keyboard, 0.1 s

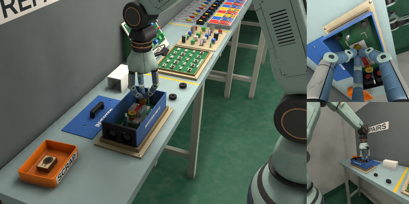R -31 520 848, 0 100 0, 19 0 -98, 4, tips 0 -10 147, 9 5 146, -8 5 147. Base. Camera 613, 0 54 84, 100 0 0

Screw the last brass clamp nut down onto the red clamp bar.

> f3 q8
